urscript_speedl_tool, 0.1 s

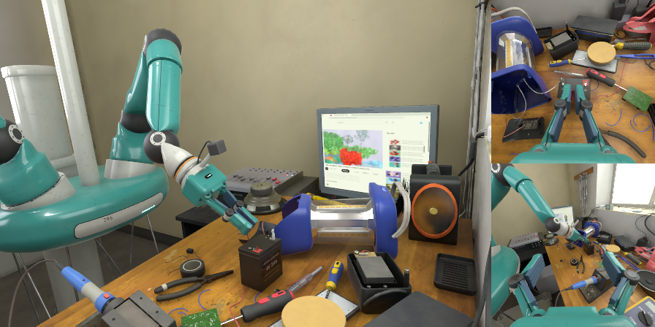R -364 77 415, 86 7 51, 51 6 -86, 96. L -20 239 546, 69 62 -38, -58 14 -80, 6. Camera 1101, -2 23 97, 100 9 0

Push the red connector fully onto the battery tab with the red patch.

speedl(in_tool([0.000, 0.000, 0.000, 0.00, 0.00, 0.00]), a=5) # right
rq_move(0) # right
speedl(in_tool([0.017, 0.011, 0.011, -0.19, 0.65, -0.14]), a=5) # left
rq_move(237) # left
